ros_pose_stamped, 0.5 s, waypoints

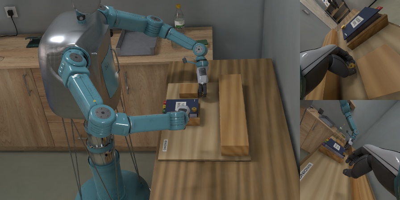R 475 -233 1001, 7 34 -94, 19 92 34, 21, tips 15 29 125, 24 64 126, 6 65 125. L 541 162 879, 0 0 -100, -18 98 0, 14, tips 14 -33 124, 25 -60 126, 6 -63 125. Base. Camera 599 -1634 2138, -15 80 -58, 99 11 -10
right_pose: {position: {x: 0.4749, y: -0.2334, z: 1.0006}, orientation: {x: 0.101, y: 0.979, z: 0.174, w: 0.017}}
right_gripper: {position: 0.0209}
right_thumb: {thumb_x: 0.0149, thumb_y: 0.0289, thumb_z: 0.1245}
right_index: {index_x: 0.0242, index_y: 0.0644, index_z: 0.1257}
right_middle: {middle_x: 0.0062, middle_y: 0.0651, middle_z: 0.1253}
left_pose: {position: {x: 0.5412, y: 0.1617, z: 0.8794}, orientation: {x: -0.091, y: 0.996, z: 0.002, w: 0.001}}
left_gripper: {position: 0.0141}
left_thumb: {thumb_x: 0.0143, thumb_y: -0.0325, thumb_z: 0.1243}
left_index: {index_x: 0.0247, index_y: -0.0602, index_z: 0.1258}
left_middle: {middle_x: 0.0059, middle_y: -0.0629, middle_z: 0.1250}
base: {forward: 0.0000, left: 0.0000, turn_left: 0.000}

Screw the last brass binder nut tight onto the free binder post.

right_pose: {position: {x: 0.4747, y: -0.2334, z: 1.0007}, orientation: {x: 0.101, y: 0.979, z: 0.174, w: 0.017}}
right_gripper: {position: 0.0212}
right_thumb: {thumb_x: 0.0143, thumb_y: 0.0286, thumb_z: 0.1247}
right_index: {index_x: 0.0242, index_y: 0.0643, index_z: 0.1257}
left_pose: {position: {x: 0.5370, y: 0.1439, z: 0.9442}, orientation: {x: -0.192, y: 0.981, z: 0.002, w: 0.001}}
left_gripper: {position: 0.0001}
left_thumb: {thumb_x: 0.0158, thumb_y: -0.0453, thumb_z: 0.1204}
left_index: {index_x: 0.0231, index_y: -0.0529, index_z: 0.1236}
left_middle: {middle_x: 0.0057, middle_y: -0.0563, middle_z: 0.1223}
base: {forward: 0.0000, left: 0.0001, turn_left: 0.000}
